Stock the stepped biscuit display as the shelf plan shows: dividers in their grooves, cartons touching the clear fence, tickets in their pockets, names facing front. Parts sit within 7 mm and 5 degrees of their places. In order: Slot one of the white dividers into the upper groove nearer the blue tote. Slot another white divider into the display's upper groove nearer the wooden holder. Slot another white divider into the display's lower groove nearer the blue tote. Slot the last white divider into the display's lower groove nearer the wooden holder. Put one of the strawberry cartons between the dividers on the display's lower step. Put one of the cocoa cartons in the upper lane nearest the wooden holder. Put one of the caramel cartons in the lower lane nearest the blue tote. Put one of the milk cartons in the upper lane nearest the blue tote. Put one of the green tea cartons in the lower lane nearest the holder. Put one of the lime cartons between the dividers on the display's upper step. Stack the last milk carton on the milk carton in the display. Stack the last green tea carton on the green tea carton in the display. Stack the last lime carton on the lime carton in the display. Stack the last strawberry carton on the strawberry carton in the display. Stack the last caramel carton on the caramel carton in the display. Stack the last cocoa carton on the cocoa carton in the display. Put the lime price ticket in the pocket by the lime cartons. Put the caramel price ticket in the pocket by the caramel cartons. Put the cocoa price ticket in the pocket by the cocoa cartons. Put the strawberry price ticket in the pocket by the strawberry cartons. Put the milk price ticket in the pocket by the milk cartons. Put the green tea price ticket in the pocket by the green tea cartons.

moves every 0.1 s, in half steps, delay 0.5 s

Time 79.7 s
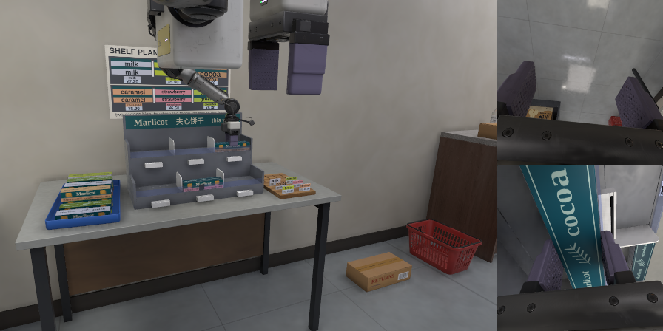C515 R481583653500600500542500409045e415491639 L511508353500600500462500592094e429458362

R494452462
R486474433
R479498410499500501500
R468518404
R456528407
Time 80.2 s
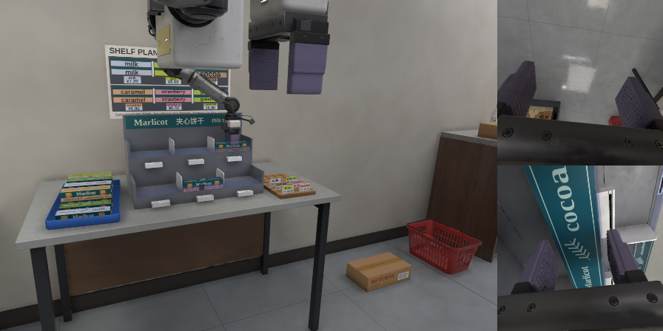C515 R481580653501600500542500409058e414488640 L511507353500600500462500592094e429458362

R437530419500502500500
R421530431
R410528442
R407526445499502501500
R405522449
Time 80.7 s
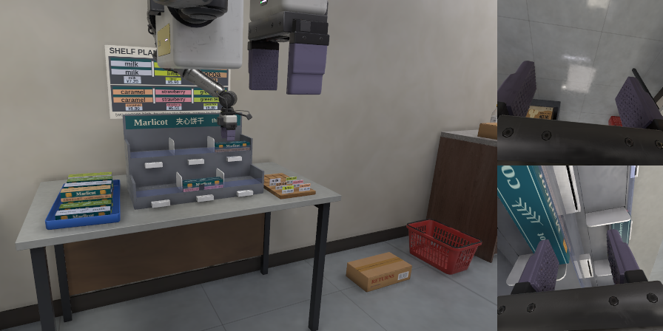C515 R476575635500600500542500409058e409483640 L511507353500600500462500592094e429458362

R405522449
R404520448500502500500
R404520448
R404518450
R404518450
